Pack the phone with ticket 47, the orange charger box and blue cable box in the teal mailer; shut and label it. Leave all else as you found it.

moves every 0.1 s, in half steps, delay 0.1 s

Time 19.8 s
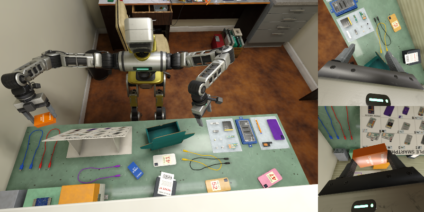C562 R366678317513591461593502536083e355663400 L568684328540588475446500416089e590643402

L502500502 B486499552
B483499561
B481499568
R502498500 L502500502 B480499572
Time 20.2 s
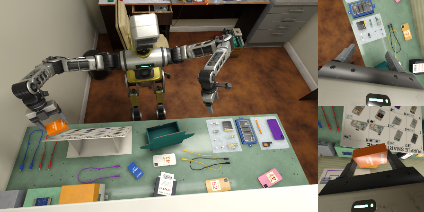C562 R392677305521591465584502554083e363663385 L586684356544588483464500407089e594643430

B480498574
B480498574
B481499571
B482499567
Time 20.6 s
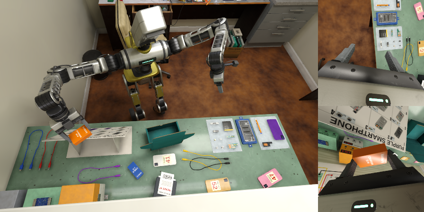C562 R423677298528591470570502572083e377663369 L601684392547588493486500401089e591643466

B484499560
R498500500 B486499552
B489499541
R498500500 L500500498 B492500530
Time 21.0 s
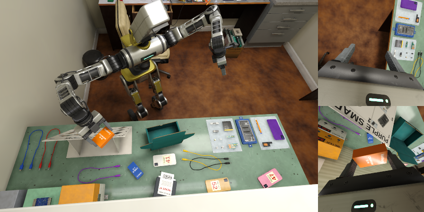C562 R443677297532591475558502581083e388663360 L605684417547588500501500400089e584643490

B496500518
R498500498 L500500498 B500500507
R496500498 L498500496 B505500506
B512500515
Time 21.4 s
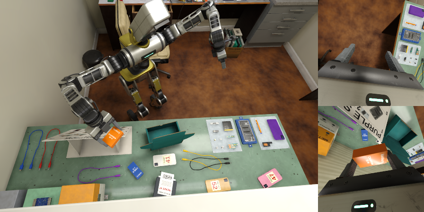C562 R450677297533591476554502584083e392663357 L606684424547588503506500400089e582643494

R502500500 B521501526
R506500500 L504502502 B529501535
R506502498 B536501544
B541502552
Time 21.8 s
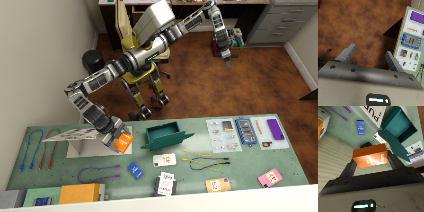C562 R471677288535591479546502589083e411663340 L615684429547588507515500401089e586643497

R502500500 L502502500 B547503559
R504500502 B552503565
R504500500 B556503570
B559504574
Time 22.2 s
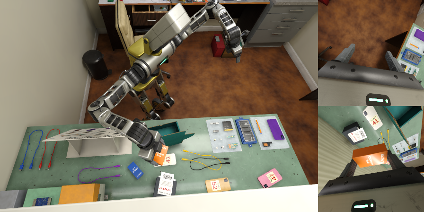C562 R519677275539591487529502596083e451663314 L634684441545588516533500406089e592643503

L500500502 B561505576
R502498502 B562505578
B562505578
B562504577
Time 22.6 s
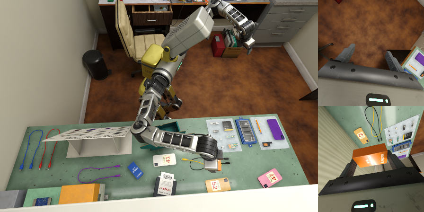C562 R581677273541591496505502600083e506663295 L653684461540588526554500416089e598643511

B560504575
B557504571
B553504566
B548503561
